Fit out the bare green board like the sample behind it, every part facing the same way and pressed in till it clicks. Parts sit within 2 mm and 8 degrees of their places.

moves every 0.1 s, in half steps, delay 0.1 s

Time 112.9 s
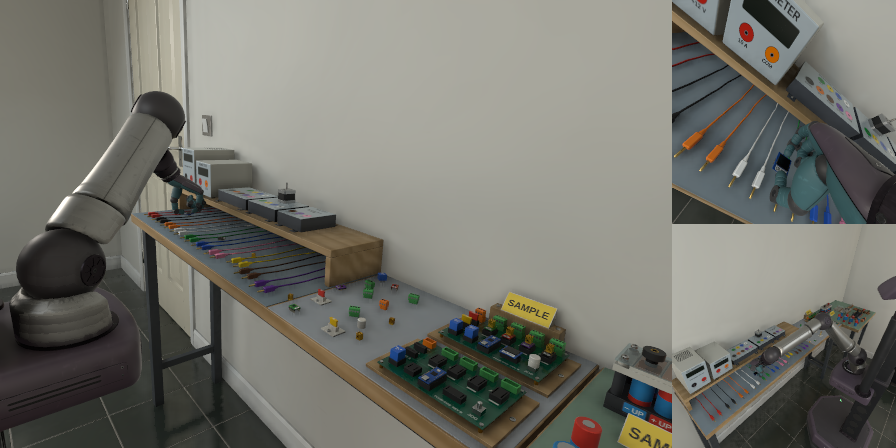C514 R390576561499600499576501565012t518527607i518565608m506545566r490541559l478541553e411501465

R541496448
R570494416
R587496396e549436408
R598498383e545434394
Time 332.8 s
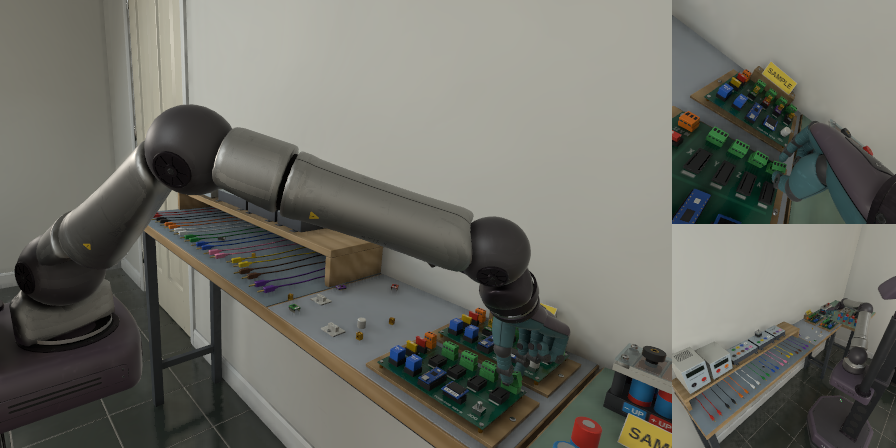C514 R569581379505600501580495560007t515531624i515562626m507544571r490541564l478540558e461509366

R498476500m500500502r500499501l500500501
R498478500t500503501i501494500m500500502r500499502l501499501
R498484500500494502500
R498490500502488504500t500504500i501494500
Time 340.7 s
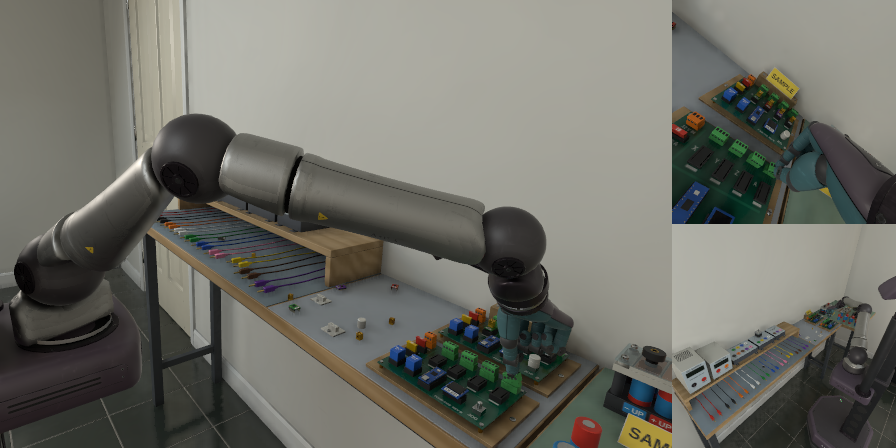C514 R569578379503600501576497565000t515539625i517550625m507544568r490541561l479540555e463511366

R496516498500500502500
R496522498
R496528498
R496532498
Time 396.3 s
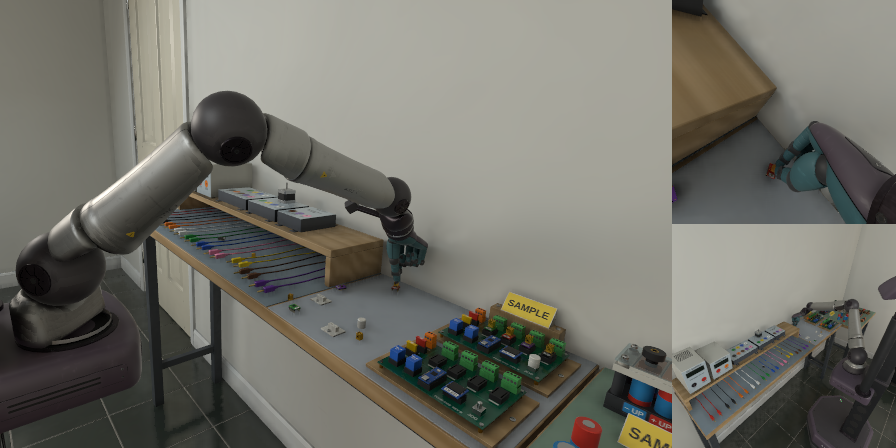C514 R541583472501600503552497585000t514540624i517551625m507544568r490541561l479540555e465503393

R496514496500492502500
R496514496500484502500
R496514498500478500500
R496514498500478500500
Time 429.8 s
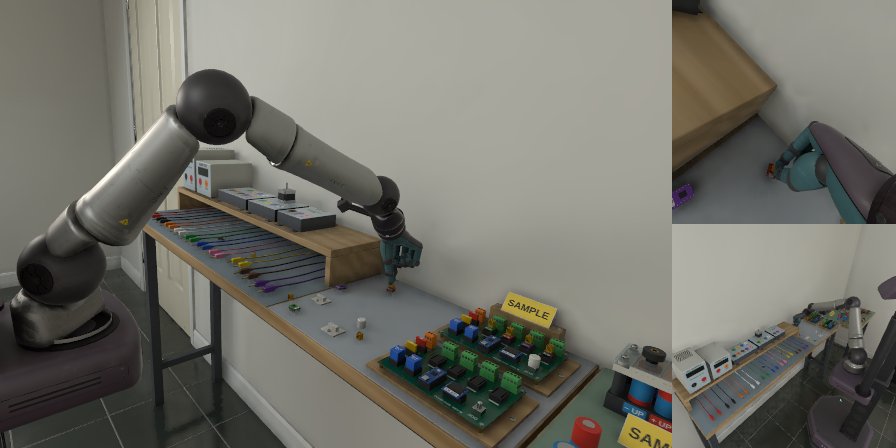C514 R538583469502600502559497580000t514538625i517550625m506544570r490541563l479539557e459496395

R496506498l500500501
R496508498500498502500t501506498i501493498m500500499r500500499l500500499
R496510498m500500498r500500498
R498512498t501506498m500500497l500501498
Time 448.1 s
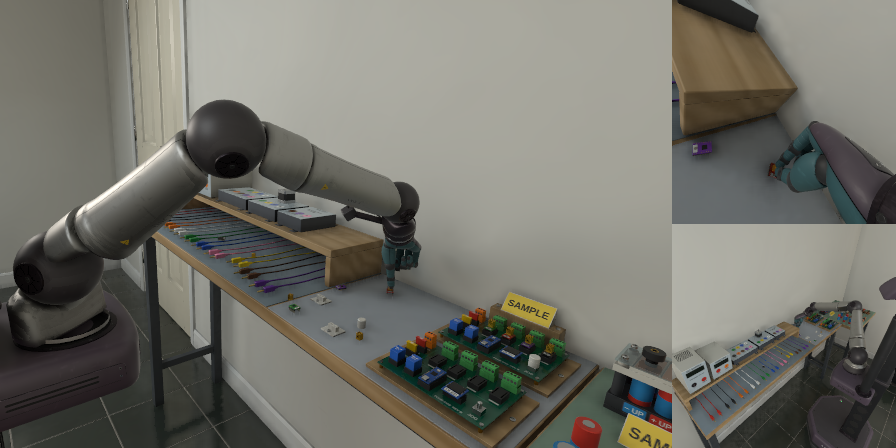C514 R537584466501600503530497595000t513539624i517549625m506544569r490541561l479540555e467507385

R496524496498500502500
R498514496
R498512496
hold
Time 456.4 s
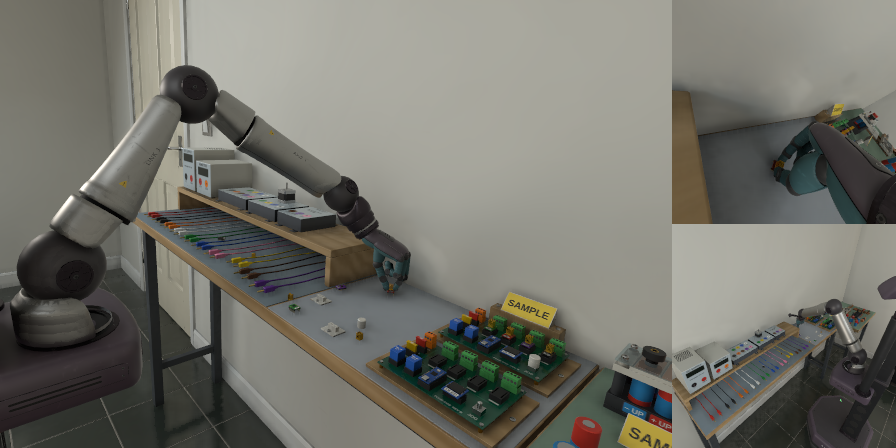C514 R537586466505600499599495484000t515538624i516557625m506544569r490540561l479539555e435491441

Rm500500497r500501497l500501498
R501486492500502500500
R502466478500506500500m500500497l500501498
R507446448500514500500m500500497r499501499l500501498
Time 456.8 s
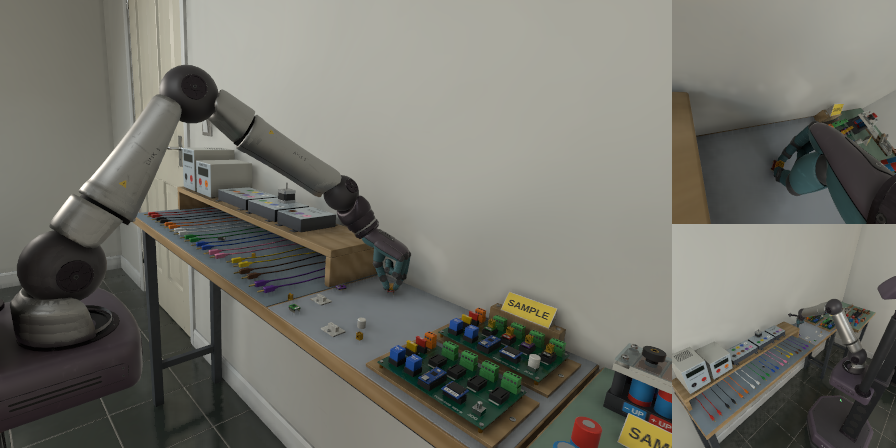C514 R537585465505600499598495483000t515538624i516557625m506544565r491541557l479540553e435491440

R515436413500522500500
R522446382500530500500
R526466362500536500500t502511496m500501500r500501499
R526486354500538500500
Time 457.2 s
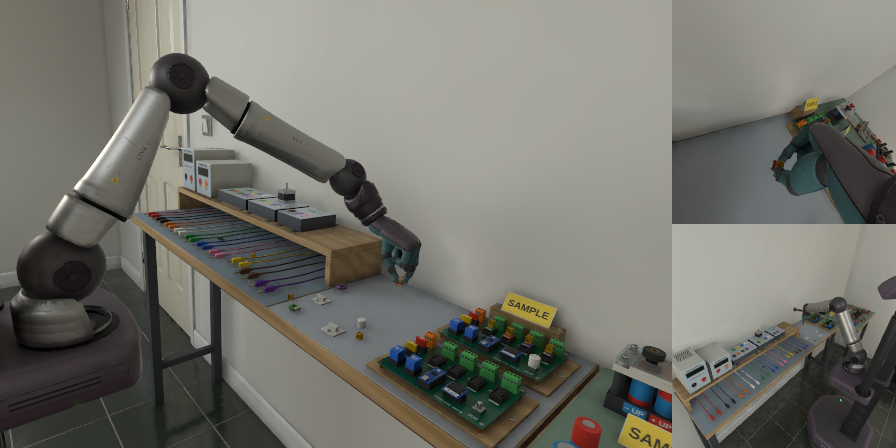C514 R540576450505600499595495469000t515538624i516557625m506544563r490542557l478541551e433487435

R527494352500540500500
R525498350500540500500
R525500350500540500500
R527498352498538500500
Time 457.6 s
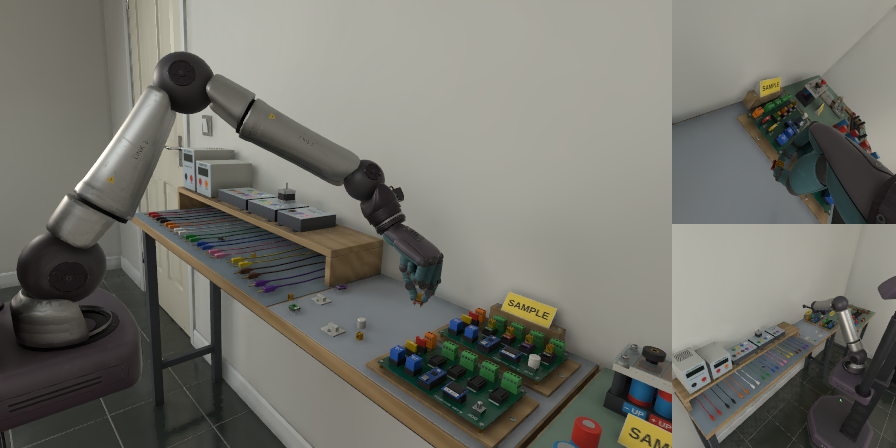C514 R544575424504600498585495447000t516538624i516557625m506545563r490542556l478541551e436487431

R526498356498538500500
R523500368498534500500
R520500381500532500500
R515506403500526500500
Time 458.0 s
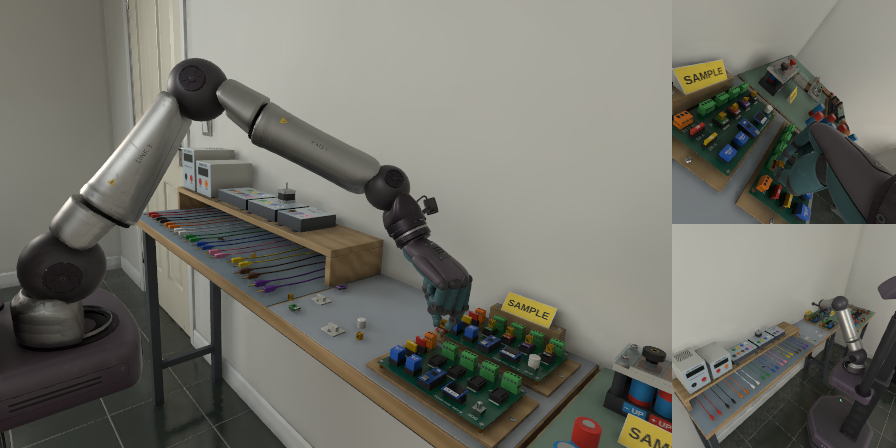C514 R549575399503600496571495430000t516538624i516557625m506545563r490542556l478541551e443489427

R513514425500520498500
R507522448498514500500
R503522470
R499516486
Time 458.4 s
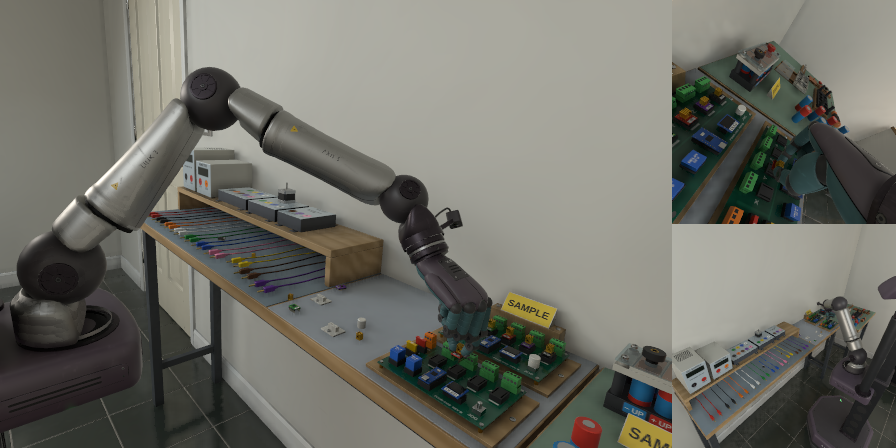C514 R551578387503600496562495422000t516538624i516557625m506545563r490542556l478541551e449493425

hold
R498502498500500498500
hold
hold
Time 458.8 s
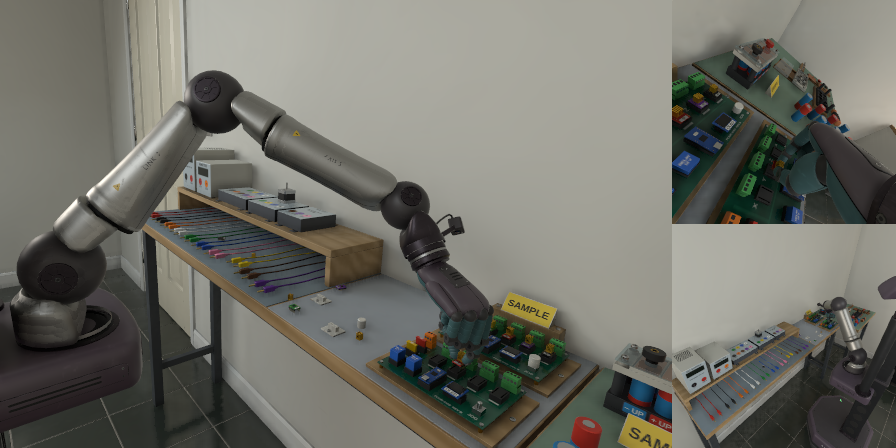C514 R551579385503600495562495422000t516538624i516557625m506545563r490542556l478541551e451494425

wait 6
R496500502498498500500
R496500504496496500500
R496500504
R496500502
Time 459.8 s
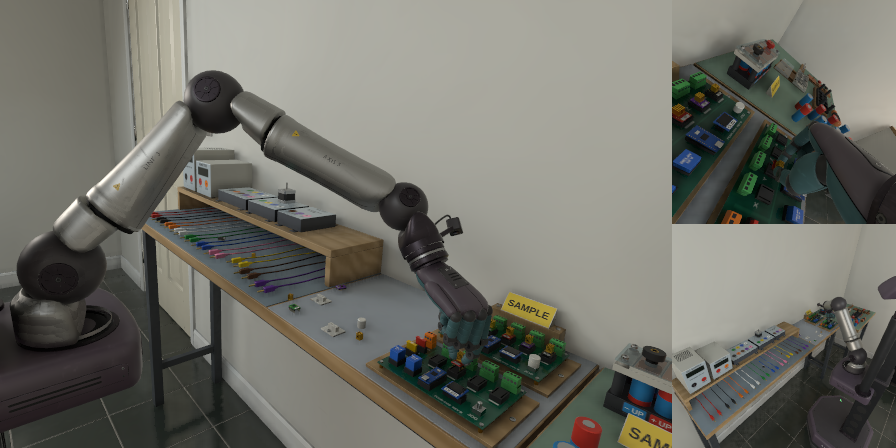C514 R551579386503600495563494422000t516538624i516557625m506545563r490542556l478541551e450494426

R498502502
R498504500
R498504500
R498504500
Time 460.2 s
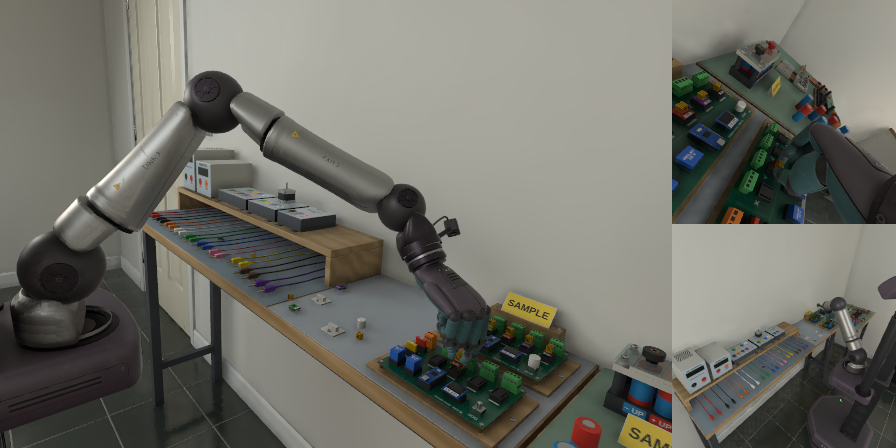C514 R551580386504600494563493423000t516538624i516557625m506545563r490542556l478541551e450494426

R498504500
hold
hold
hold
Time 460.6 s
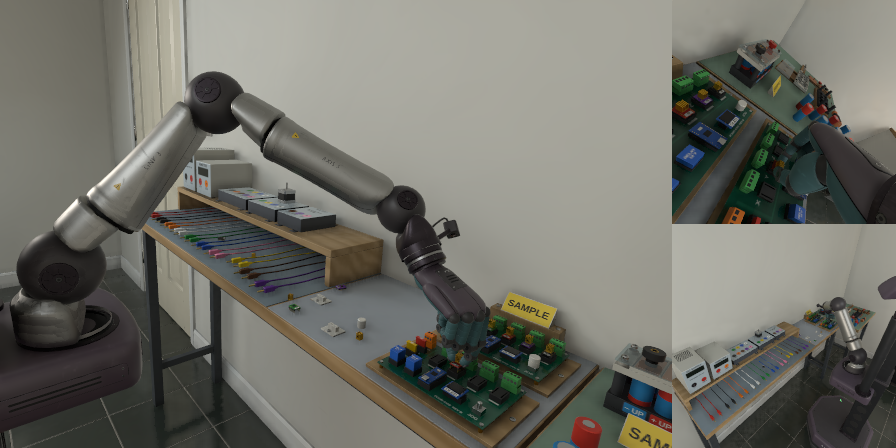C514 R551581386504600494563493423000t516538624i516557625m506545563r490542556l478541551e451494426

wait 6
R496502498500498498500
R496502498502496496500
R496504498
R498506498
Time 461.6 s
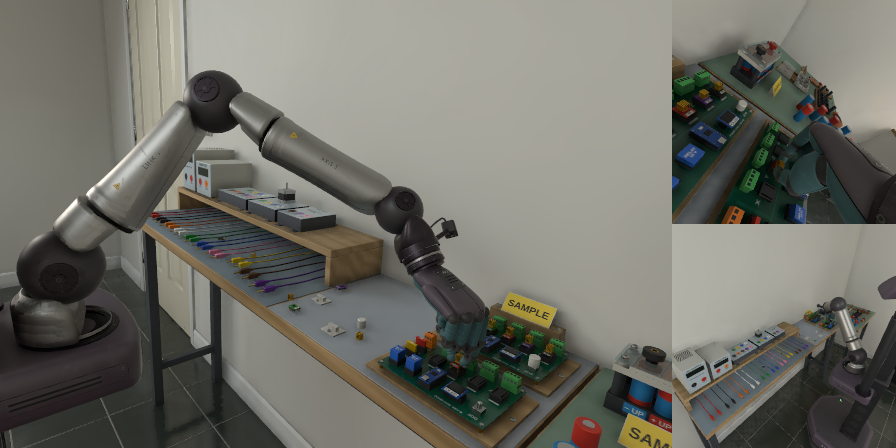C514 R551581386505600494564492424000t516538624i516557625m506545563r490542556l478541551e450494426

R498506498500500500500
R500506498
R498506500
hold
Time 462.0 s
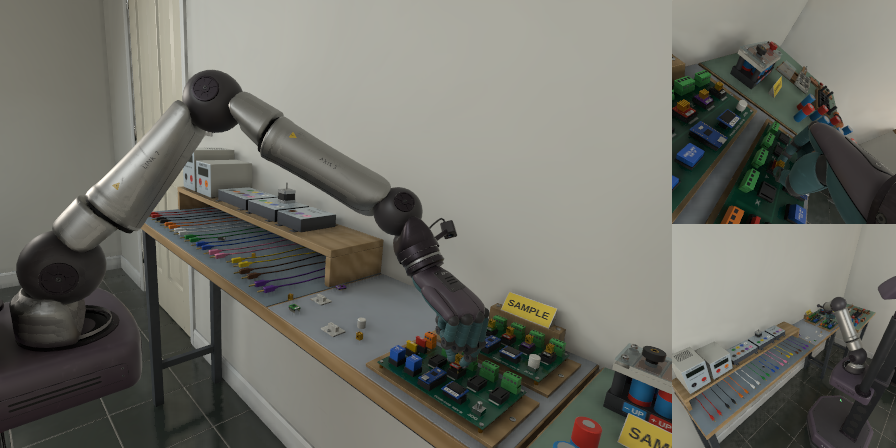C514 R551581386505600495564492424000t516538624i516557625m506545563r490542556l478541551e450494426

R496506500
hold
R496508498
Rt502510497i502488496r500501500
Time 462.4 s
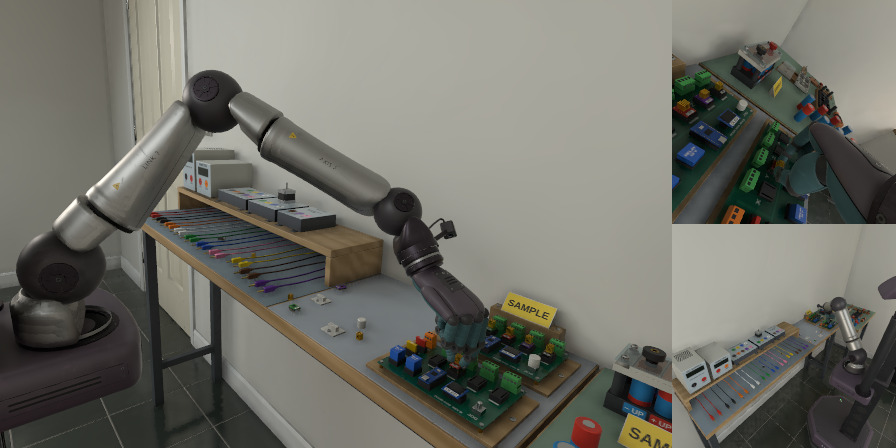C514 R551581386506600494564492424000t516538623i516557625m506545563r490542556l478541551e450494426

hold
R498510500
R498516500
R496522500500500502500
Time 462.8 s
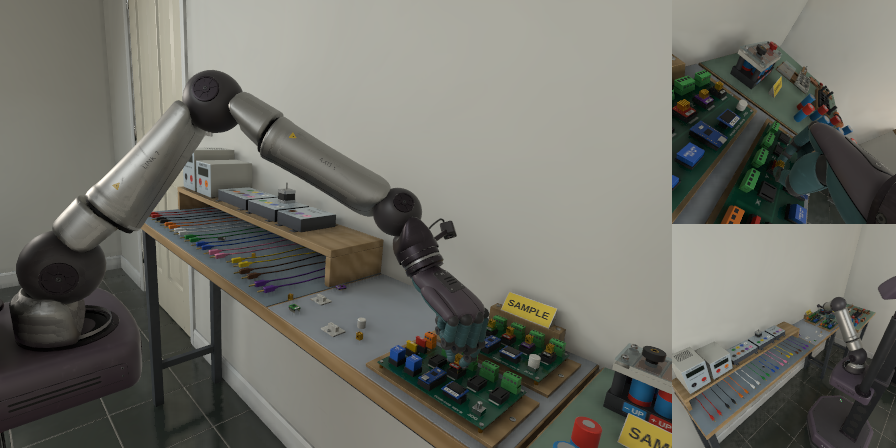C514 R551581386506600494564492424000t516538624i516557625m506545563r490543556l478541551e450494426

R496522500
hold
hold
R496516500
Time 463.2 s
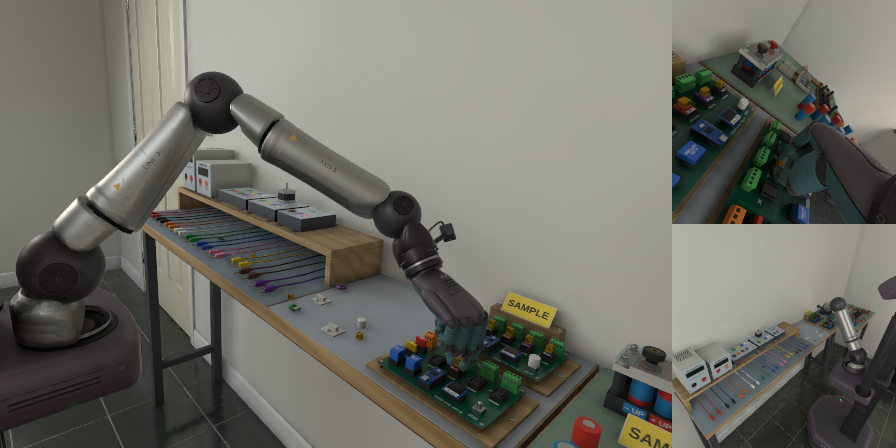C514 R551582386506600494564492424000t516538624i516557625m506545563r490543556l478541551e451494427

hold
R496514500
R498506500
R498498498t501507498i501491497
R498498498t500502499i500497499
Rt500499500i500501500
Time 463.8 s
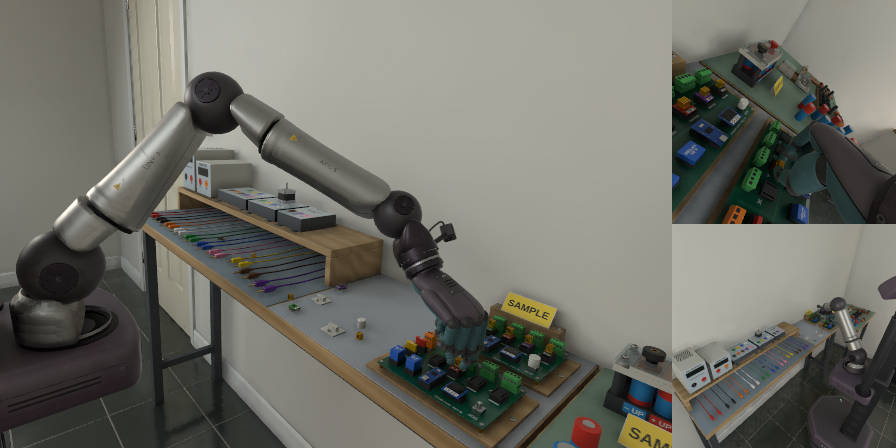C514 R551582386505600494564492424000t516538624i516557625m506545563r490543556l478541551e450494427

Rt500498500i500502500
hold
R498498500500500498500
hold
R498498500
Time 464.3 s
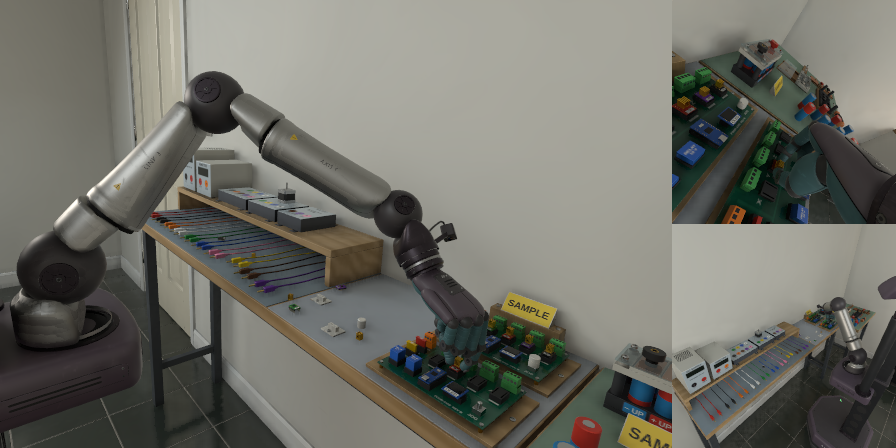C514 R551582386505600494564492424001t516536624i516559625m506545563r490543556l478541551e450494426

hold
hold
R498468500
R489438505502500500500t500499500i500501500
R457422528509500493500
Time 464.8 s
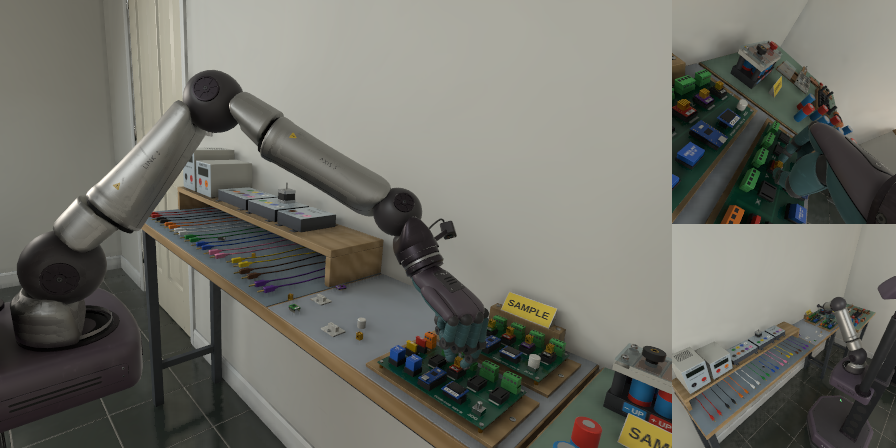C514 R551580386505600494564492424002t516536624i516560625m506545563r490543556l478541551e450494426

R420430555515498485500t500498500m500499503r500499502l500499501
R388456577522496480500t500497500i500501500r500497504l500499503e366426489
R373480588524496476500i499501500m500499507r500497505l501497504e357434482
R375498588526496478500i499501500m500500505r500499506l501499505
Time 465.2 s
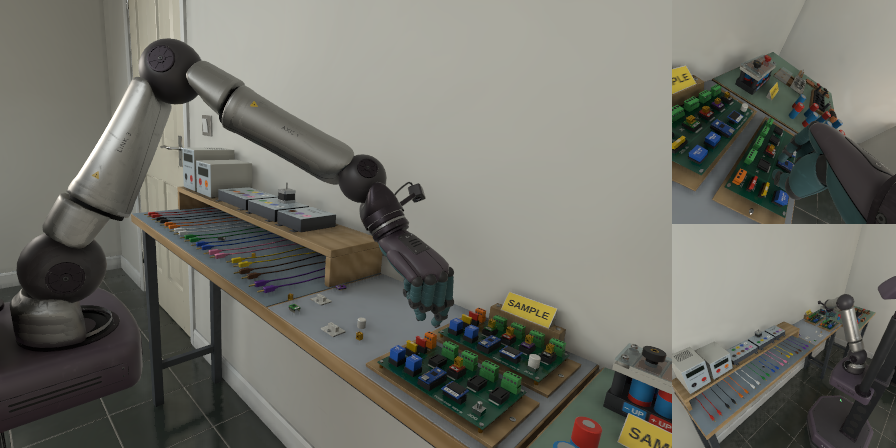C514 R537569396515599504565494424004t515533624i516561625m506544566r490541559l478540553e434483425

R384508581524496480500t500499500m500500503r500500504
R407524565520496484500t500499501m500500502r500501503l500500502
R429542547515498487500m500500502r500500502l500500502
R459558528m500500502r500500502
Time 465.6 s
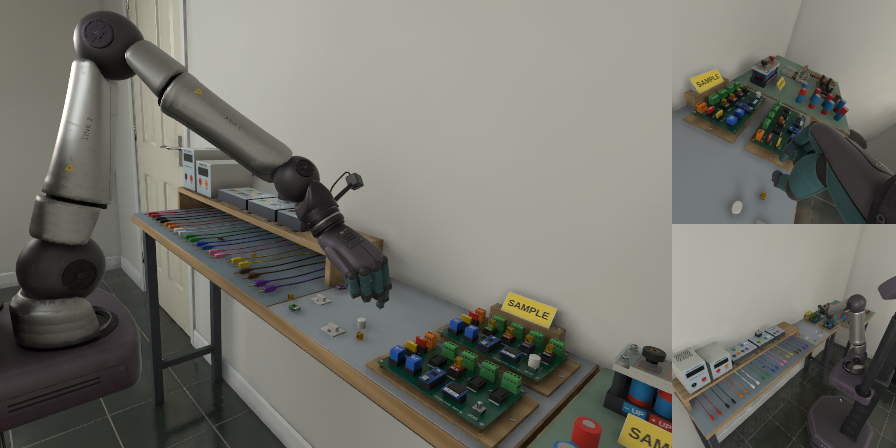C514 R519571410526595517566495425006t515532624i515562625m507544571r490541564l479539557e412475421

R479564514m500500502l500500502
R492554503m500500502
R498538500
R500518498m500500501
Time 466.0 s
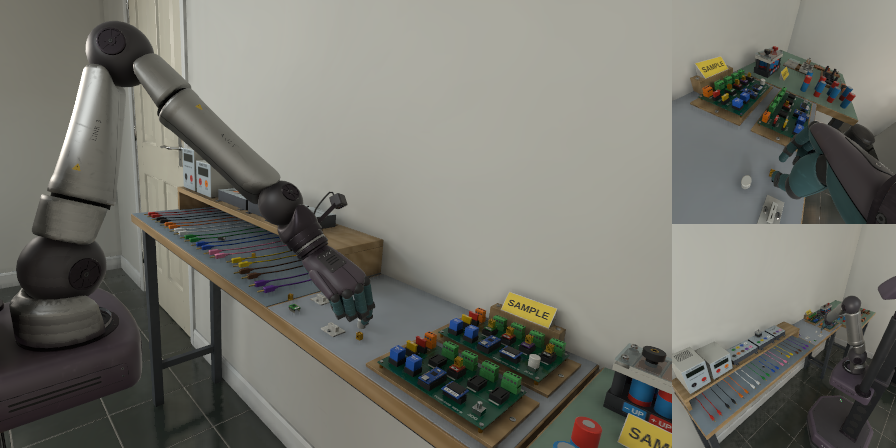C514 R515581413528594520566496425006t515531625i515562625m507544573r490540566l478539559e412477428

hold
hold
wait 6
R500510502500498498500
R502520504
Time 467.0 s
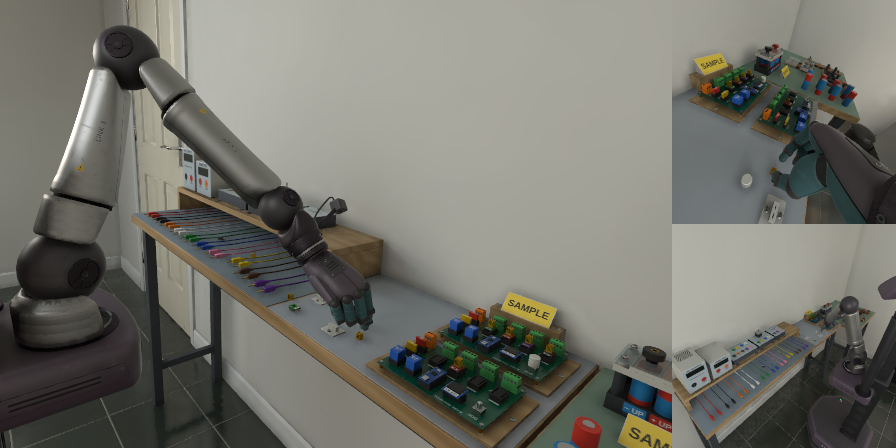C514 R515582413528594520566496425006t515531625i515562625m507544574r490541566l478539560e414478430

R504526504
R502524502
R500518500
R498514498
